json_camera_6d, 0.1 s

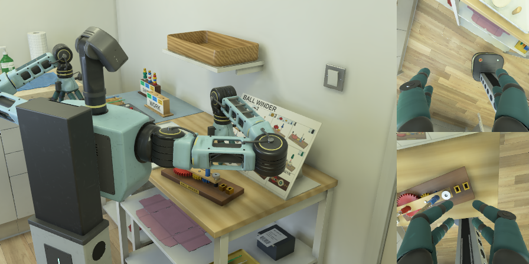R 80 88 1440, 0 92 40, 44 36 -82, 33, tips 18 -24 131, 19 25 131, -19 25 131, -19 -25 131. L -504 -88 1646, 0 92 40, 88 19 -44, 112, tips 19 66 131, 19 -66 131, -19 -66 131, -19 66 131. Base. Camera 1620, 0 -92 -40
{"right": {"position": [0.080, 0.088, 1.440], "rotation": [0.898, -0.174, 0.404, 0.440, 0.361, -0.823], "gripper": 0.033, "thumb": [0.018, -0.024, 0.131], "index": [0.019, 0.025, 0.131], "middle": [-0.019, 0.025, 0.131], "ring": [-0.019, -0.025, 0.131]}, "left": {"position": [-0.504, -0.088, 1.646], "rotation": [0.475, -0.348, 0.808, 0.880, 0.190, -0.435], "gripper": 0.112, "thumb": [0.019, 0.066, 0.131], "index": [0.019, -0.066, 0.131], "middle": [-0.019, -0.066, 0.131], "ring": [-0.019, 0.066, 0.131]}, "base": [0.000, 0.000, 0.000]}

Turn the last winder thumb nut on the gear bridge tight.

{"right": {"position": [0.088, 0.078, 1.447], "rotation": [0.565, -0.332, 0.755, 0.825, 0.223, -0.519], "gripper": 0.033, "thumb": [0.018, -0.025, 0.131], "index": [0.019, 0.025, 0.131], "middle": [-0.019, 0.025, 0.131], "ring": [-0.019, -0.025, 0.131]}, "left": {"position": [-0.505, -0.088, 1.646], "rotation": [0.475, -0.348, 0.808, 0.880, 0.190, -0.435], "gripper": 0.112, "thumb": [0.019, 0.066, 0.131], "index": [0.019, -0.066, 0.131], "middle": [-0.019, -0.066, 0.131], "ring": [-0.019, 0.066, 0.131]}, "base": [0.000, 0.000, 0.000]}
